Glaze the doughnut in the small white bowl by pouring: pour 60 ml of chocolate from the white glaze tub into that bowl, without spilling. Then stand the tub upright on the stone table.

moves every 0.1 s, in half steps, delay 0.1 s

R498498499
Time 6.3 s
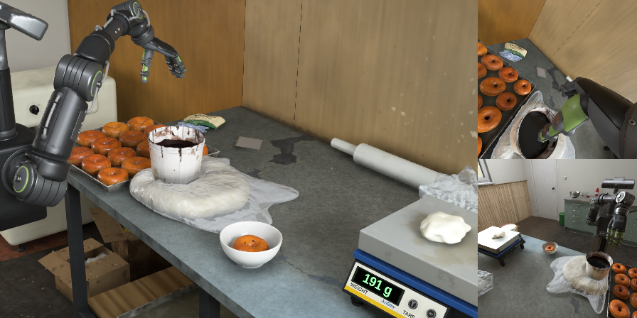C523 R452631704500600501578500562083t516498613i525600610m507602614r489602610l471598591e416608613

R498500499
Re501492496
Re502484494
Re500474492
Re500468492
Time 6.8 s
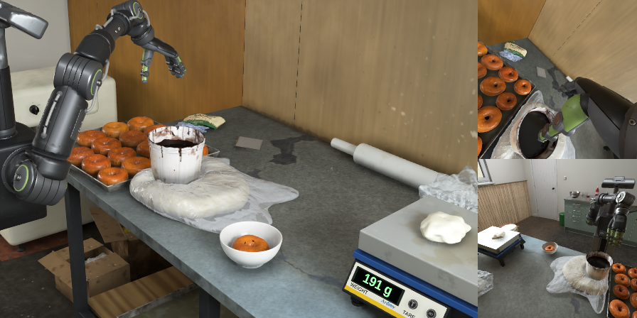C523 R452631704500600500578500562083t516498613i525600610m507602614r489602610l471598591e416606613

R498500499e501462490
Re503460490
Re503456490
Re502454492
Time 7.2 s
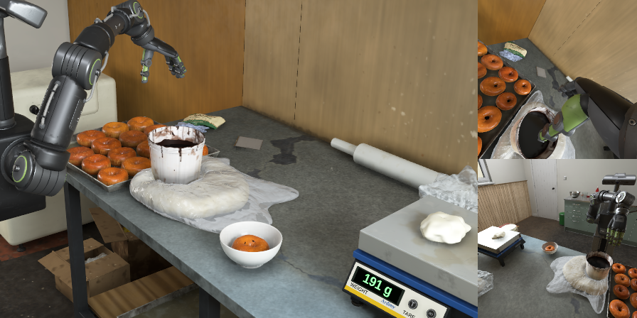C523 R452631704500600500578500562083t516498613i525600610m507602614r489602610l471598591e416599611

Re500452494
Re501454496
Re501454496
Re501454498
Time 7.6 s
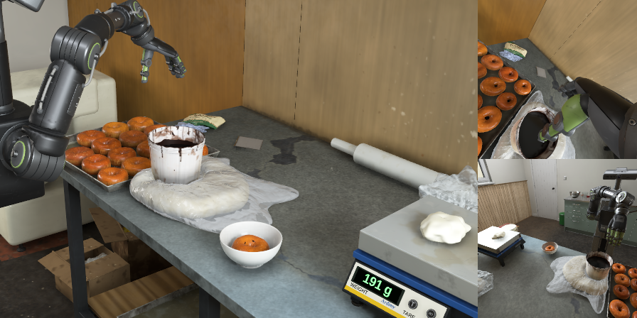C523 R452631704499600500578500562083t516498613i525600610m507602614r489602610l471598591e416590610

Re500458500
R498498499e500462500
Re499468502
Re499474502
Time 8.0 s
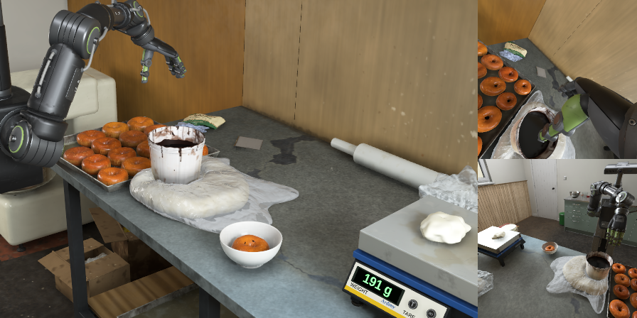C523 R452631704499600501578500562083t516498613i525600610m507602614r489602610l471598591e416581610

Re499480502
hold
hold
R498498499
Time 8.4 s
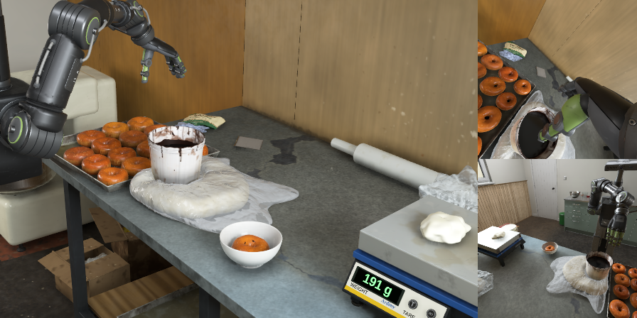C523 R452631704500600501578500562083t516498613i525600610m507602614r489602610l471598591e416577610

hold
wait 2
R498500499500494500500t500504500i500497501m500496500r500497501l501498501
R497504497498484501500t500509500i500492502m500491500r500491501l501494503
R497512497495472505500t500512500i500490503m500488500r500489501l501492504
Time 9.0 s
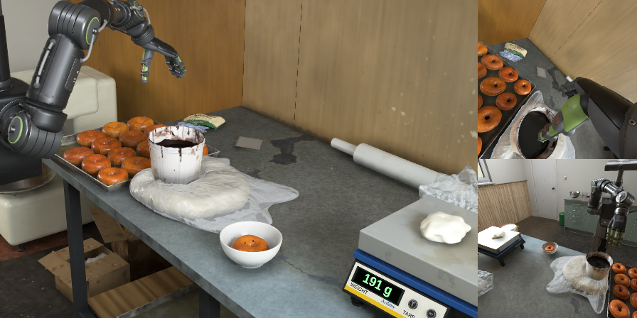C523 R452631704500600501578500563083t516499613i525600610m507601614r489601610l471597591e417577610

R495520495492460508500t500511500i500491502m500488500r500488500
R495526495491446510500t500511500i500493502m500488500r500488500l500493503
R494530492489436510500t500510500i500491502m500488500r500488500l500491503
R494532492486426507500t500510500i500491501m500488500r500488500l500490503
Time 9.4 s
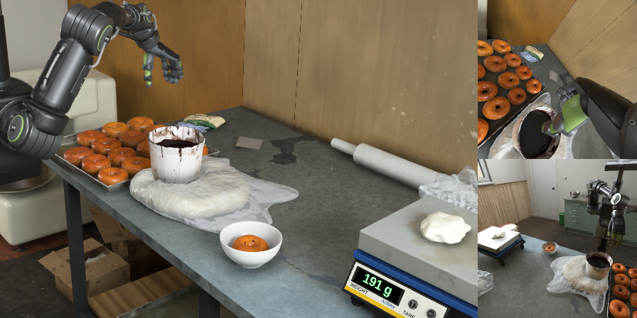C523 R451635703496600495558507581060t516512614i525589613m506587614r489587611l472589595e425580607

R489536493482420506500t500509500i500489501m500495500r500495500l500491502
R487542493481414503500t500508500i500491501m500495500r500496500l500493502
R487544493481410501500t500506499i500498500
R486546490480406499500t500501500l500503499
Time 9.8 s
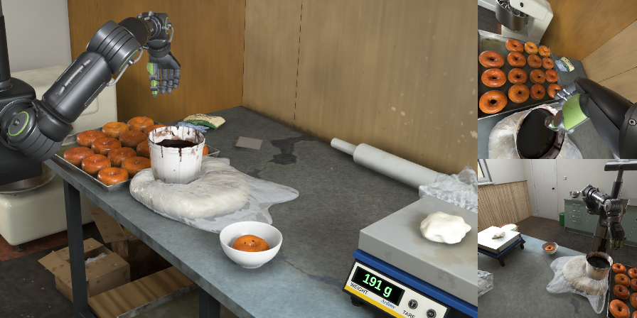C523 R450641701496599483515517597041t516521614i525579614m506578614r489577611l472579598e438590608

R484546490481408495500t500502499i500501500l501499500
R484544490484410492500t501514496i499493500m500496499
R485544488486412490500t500501500i500502500m500499500l500502500
R485542488488420489500i500498500l500499500
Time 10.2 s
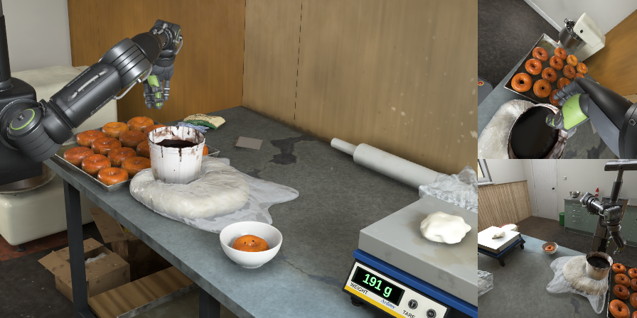C523 R448652699516595473450531580032t516527612i525577614m506574614r489575611l472577598e441600617

R487540488490426489500m500502500e495528528
R488536489492436490500m500501500e497520518
R492532492494448490500l500499500e497514512
R491528494498462491500l500498500e498506506
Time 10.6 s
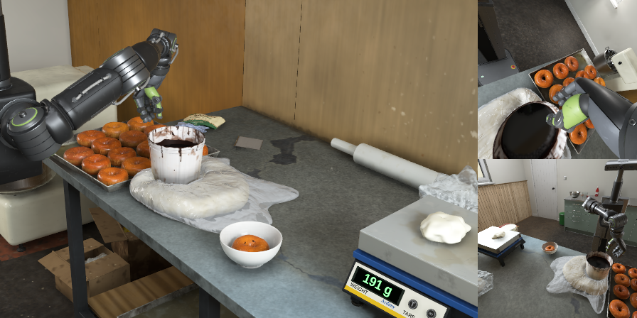C523 R446660697535591480419541543031t516526613i525573614m506574614r489575611l472576598e440606623

R493522494500474494500e501504502
R497514495499486496500e502504499
R499508498
hold
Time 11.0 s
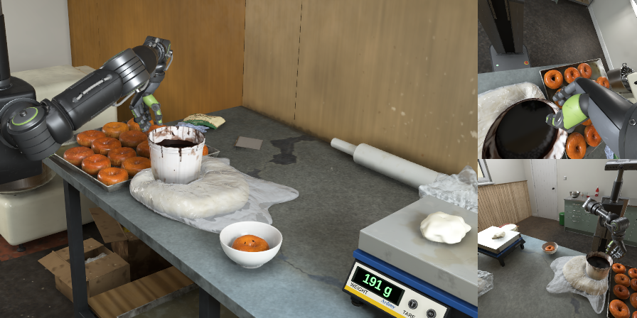C523 R446665696543589487414545525031t516526613i525573614m506575614r489575611l472574598e440607624

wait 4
R496498499
hold
R496496499
hold
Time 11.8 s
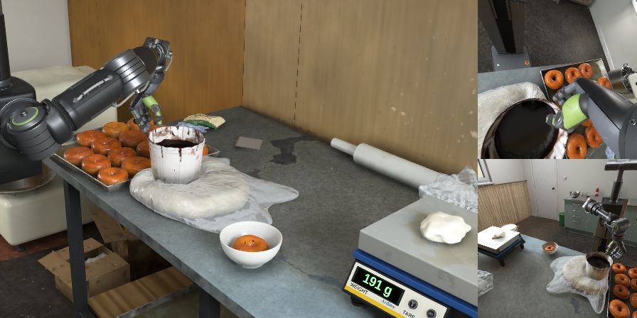C523 R446665696543589486414545525031t516526613i525573614m506575614r489575611l472574598e440607624

hold
hold
R496506499502500501500
R494516500504500499500
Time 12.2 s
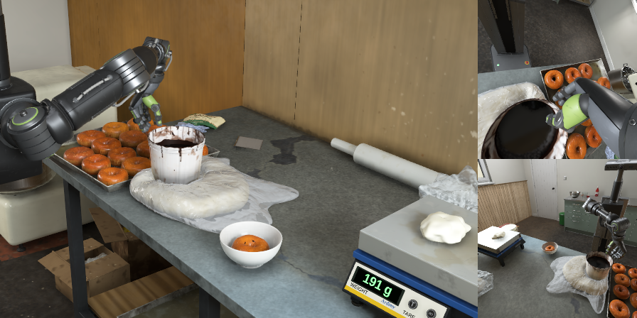C523 R445665696543589486414545525031t516526613i525573614m506575614r489575611l472574598e440607624

R494526500
R495532503
R496542501
R496550501t500501500i500499500m500498500r500498500l500504500
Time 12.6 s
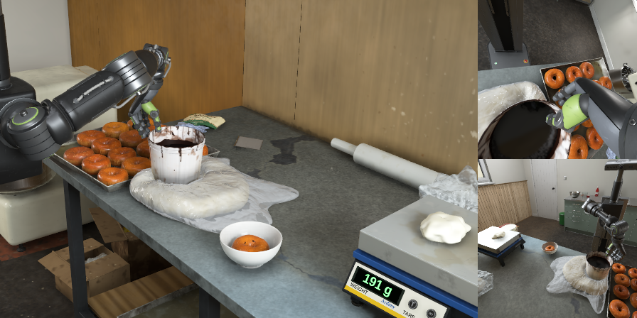C523 R445670696543589488415545526031t516526613i525573614m506575614r489575611l472574598e441608624

R496552499t500504499i500497500m500499500l500500501
R498546499t500502500m500498500r500498500l500504500
R498536499t500504499r500497500l500497501
R498524499t501513497i500493499m500496499r500494500l500493501
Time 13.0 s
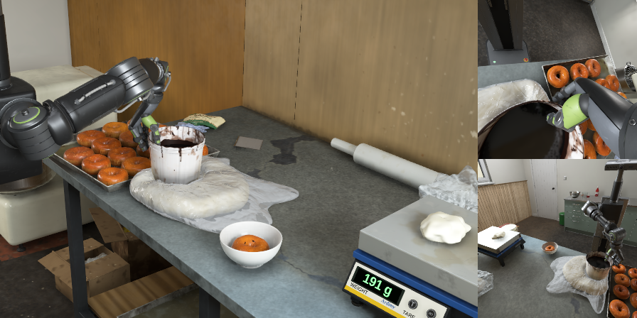C523 R444680696543589488415545526028t516528613i525571614m506573614r489574611l472576599e442612625

R498514501t500502501i500497500m500496500r500495500l500495501
R498506499t500501501m500496500l500496500
Rt500499500i500499500m500501500r500496500l500495500
Rt502513495i499493499m500498499
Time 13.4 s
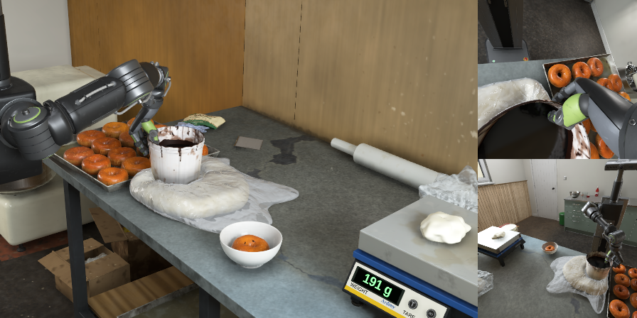C523 R444684697543589488415545526019t516532613i525567613m506569614r489568611l472571599e442614625

Rt503522490i499488497m500496498
Rt502519492i499490498
Rt503518491i499492498m500496499
Rt503519490i499489496m500494499r500497500l500497500
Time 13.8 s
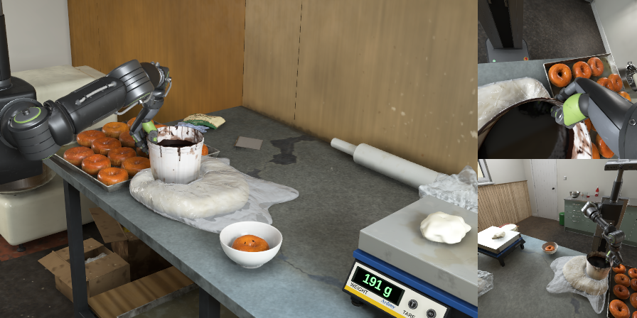C523 R445684696543589488415545526003t517544609i524560612m506566612r489565611l472567599e442614625

Rt504520490i499488496m500494499r500495500l500495500
Ri499487496m500494499
Rt504520489r500496500l500496500
Rt504521489i499486495m499494499r500497500
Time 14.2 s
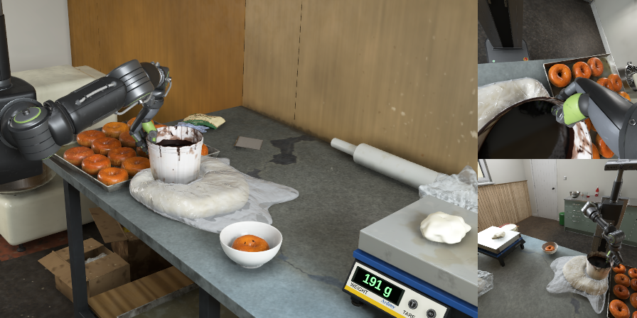C523 R445684696543589488414545526000t516545609i524559612m507562612r489561611l472563599e442613625

Rr500497500l500497500
Rt505523488i499486495m500494498r500494498
Rt505521489i500487495m500494498l500498500
Rt504516493i500490497m500496499
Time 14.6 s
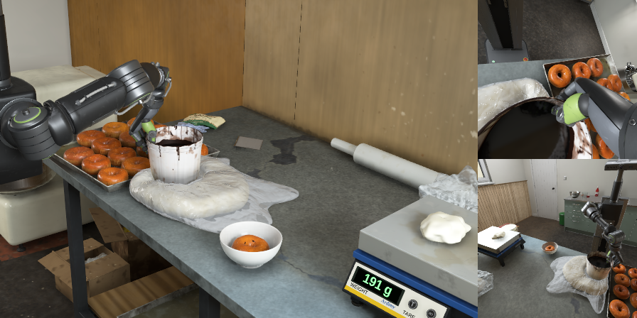C523 R445684696543590488414544526000t515545610i523559612m506561613r489559612l472560599e442614625

Rt505521489i500487495m500495498
Rt505524487i498486495m500493498e509516498
R496500499e516532494
Re518540494
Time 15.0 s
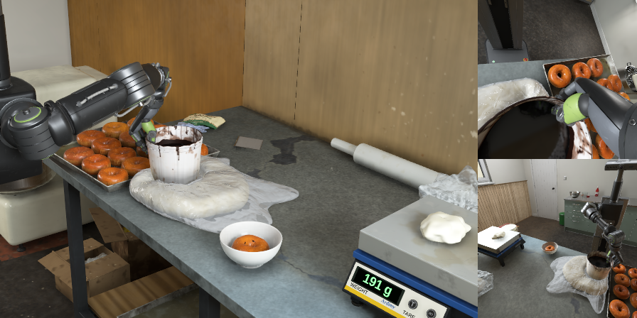C523 R444684697542590488414544526000t516545610i524559612m507561613r489559611l472559599e443615625

R498498499i499485494l501499500e514538493
Re511540497
Re509544498
R496498499499500496500t505523489i494488495m499492497r500496499l500498500
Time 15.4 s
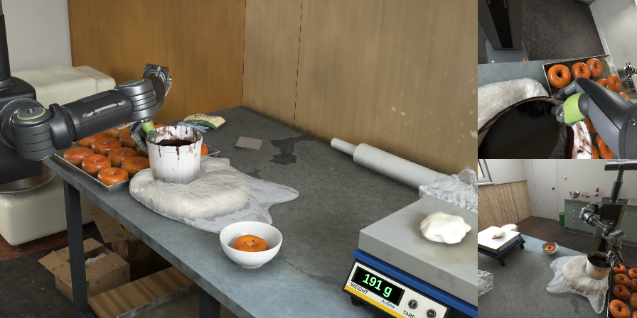C523 R444684697542590488414544526000t516545610i529557611m507561613r489559611l472558599e446623623

R496498499498500493500t504518493i494491497m499494498r500497499
R496498501493500486500
R495498503491500481500t505522490i497486495m500491498r500496499l500498500
R493498504490500477500t505526487i497485494m500490497
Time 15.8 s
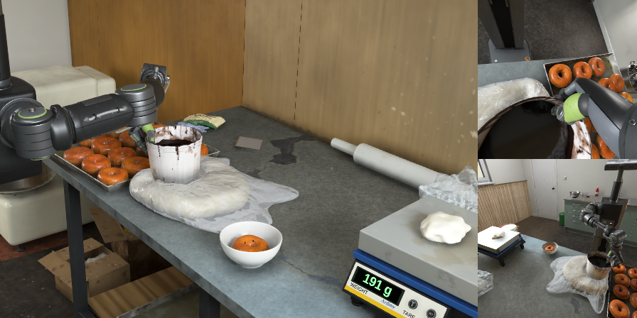C523 R444684697546588486416548524000t515544611i526559612m506562614r489559612l472557599e446626624

R493498504489500472500t506529484i496483493m500489496r500495498e475492524
R493498502486500467500t506529484m499488495r500494498l500499500
R494498500485500463500t506530485i493482493m499486495l500498500
R494498498483502461500
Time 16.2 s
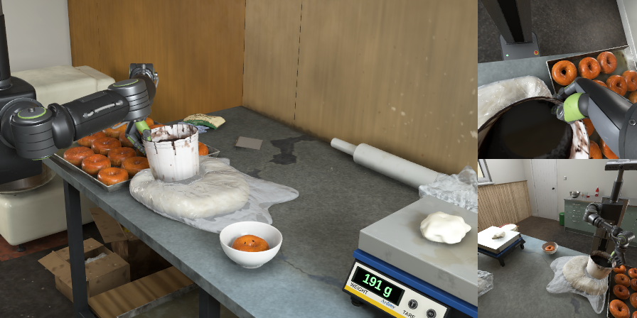C523 R443684698557580481423560520000t516545611i529559612m507563615r489560612l472555598e441625629

R497498497483502461500
R501498496483502461500
R503498497483500461500
R503496495483502461500
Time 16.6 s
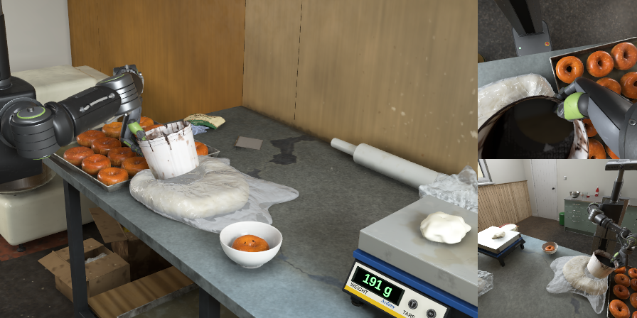C523 R441685699571565474436575514001t515547612i527562613m508566616r489563613l472553598e434624635

R506494493485502463500
R511492490488502468500
R513492489491502473500
R514490487494502476500
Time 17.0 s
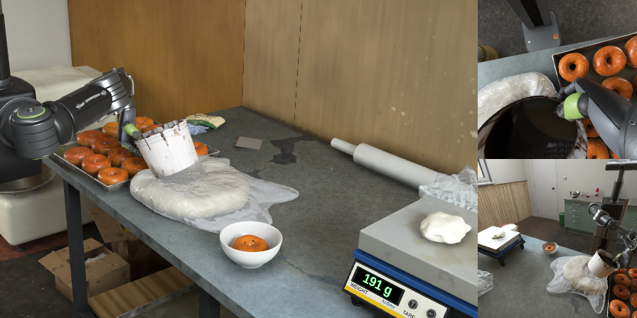C523 R440686699580553470447584507002t516548611i528564613m508568617r489564613l472553598e426626640

R516490488
hold
hold
hold
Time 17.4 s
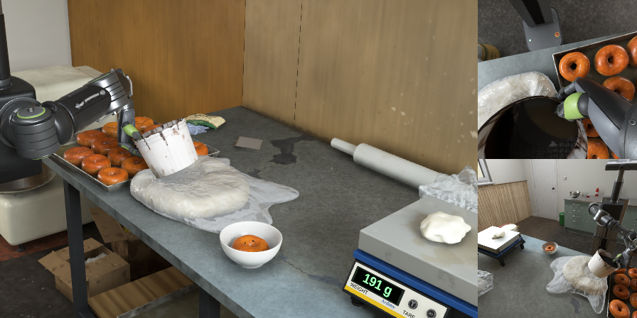C523 R440686699581550470449586507002t516548611i528564613m508569617r489565613l472553598e425626640

hold
hold
hold
hold
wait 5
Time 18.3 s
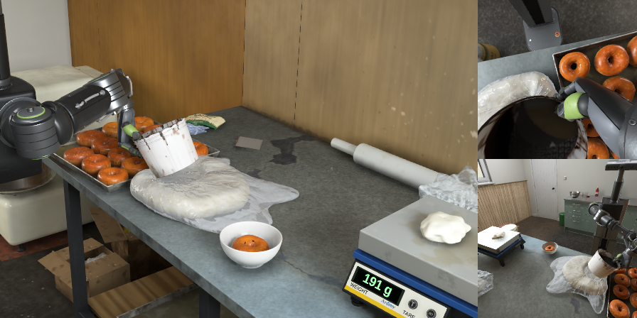C523 R440686699581550470450586507002t516548611i528564613m508569617r489565613l472553598e425626640

hold
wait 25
R521450485e500484500
R528408480e508462494
R540356475e510434486
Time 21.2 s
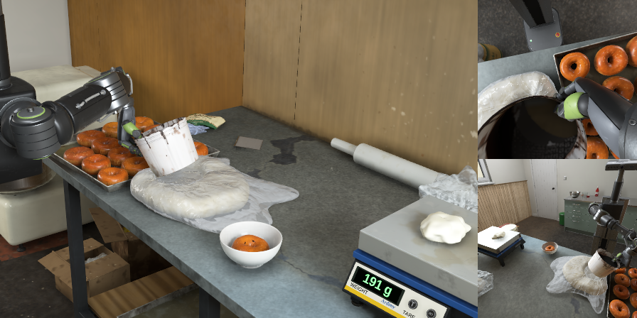C523 R441683699581550470449586506004t515548611i528566613m508571617r489566613l472553598e426625640

R539310471e503424482
R540318467497502481500e494424482
R531342469498502485500e487438486
R521390476498500491500
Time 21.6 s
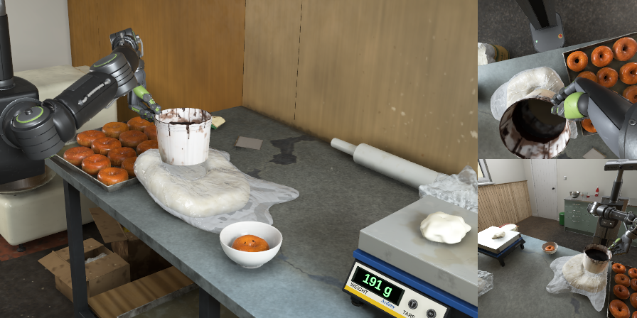C523 R450651694582548469451587507000t515554609i526556611m508563616r489560612l472553598e430612634

R521428489499500502500t506521487i496485493m498487495
R519462497501500504500
Rt507522487m498487495l500503501
R501496498500500500500i496488494m499487494
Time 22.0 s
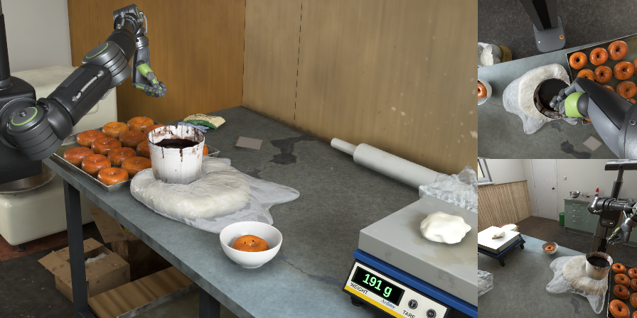C523 R453638692581550469450586508000t514555609i526552610m507560615r489554610l472553598e428605632

Ri496487494m499487494l500499500
hold
R498498499
Rt506517491i497489495m499489495l500503500
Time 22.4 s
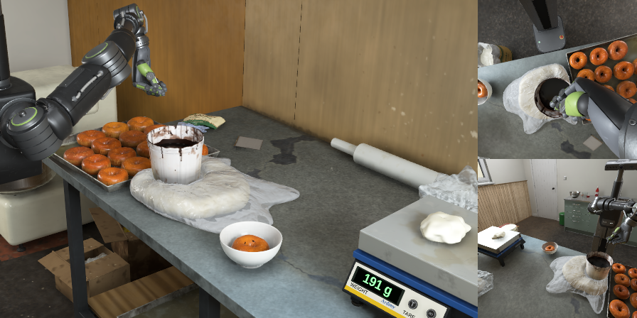C523 R453638692581550469450586508000t514555609i525553610m507560615r489554610l472553598e428605633

R501498498502504501500t505512495i498492496m499491497r500501500l500504501
R501500498511514499500t503501500i500501499m499499499r500507501l499509501
R504502499519526499500t500483504i502513502m500509500r500515502l499513501e509488490
R509504498526536503500t500470505i503520503m500514500r500518501l500518500
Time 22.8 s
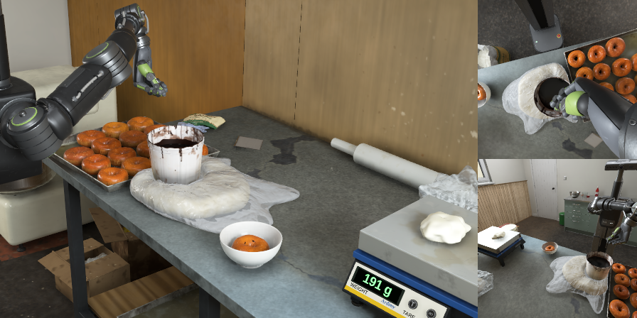C523 R453638692579551466451586514000t514554609i525554610m506561616r489557610l472558599e429605632

R515508498531544506500t499474505l500513500
R521512497535552509500t501480502i500512501m500509500r500508500l501509500
R526514496536560512500i498505500r500504500l500506500
R528516495538568514500i498502500m500502499l500506499
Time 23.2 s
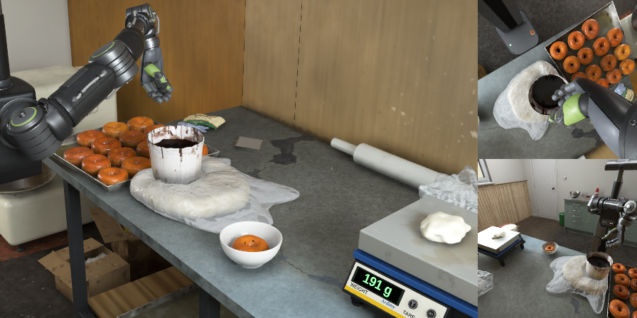C523 R457640691564562455458577547030t514528614i528573613m506574616r489573611l473570599e433603628

R530518495537574516500t501497500l500505499
R535520495537580518500t501500500i499500501e546512460
R537522493532584519500t501501499m501499499e542516457
R539524492528588518500i499500501l499503500e540516459
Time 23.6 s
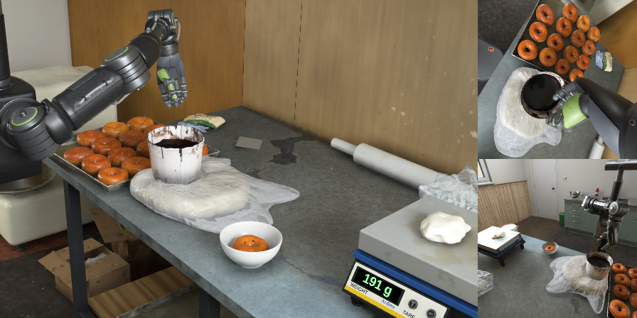C523 R462644690535578448480560577034t515524614i526575613m506575615r489575611l473573599e441604621

R537526491525590517500e534514464
R537528491521594516500
R536528491515594514500
R536526491510594511500
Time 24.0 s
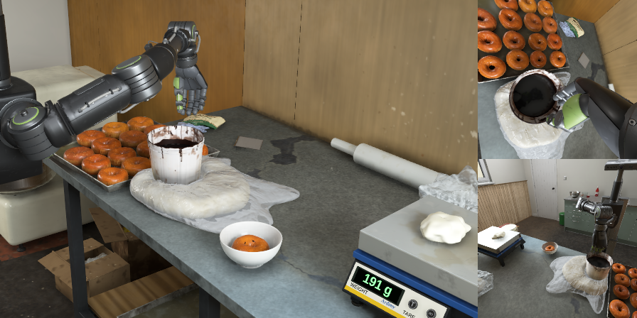C523 R469650689493589454526546585033t516526613i525575614m507574614r489575611l472575599e448607613

R532526490506592508500
R529526491503590503500e507504487
R527526491502588501500e506504493
R523524492499586502500e501504496
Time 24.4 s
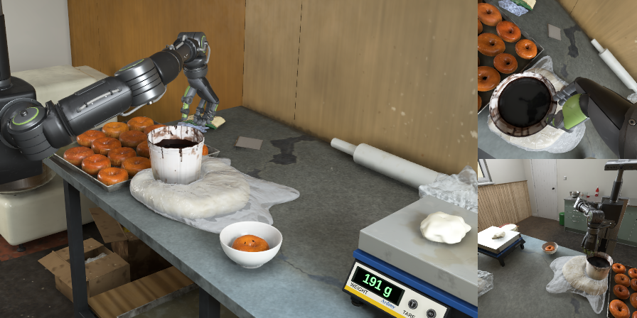C523 R476657687462589477574545550032t516526613i525575614m507574614r489575611l472576599e451608609

R519522492499580502500e500502500
R514520493500574500500e499502502
R510518494500568500500e498500501
R503512495502562501500e499500502
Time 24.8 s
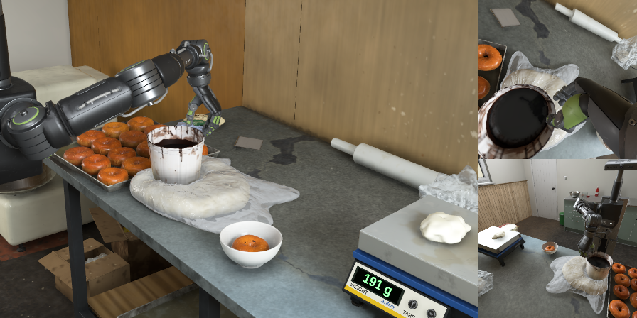C523 R480662686454589500589546505032t516526613i525575614m507574614r489575611l472576599e451609609

R499508496502556501500
R497506495500546500500
R497504497500534500500
R498500501500518500500
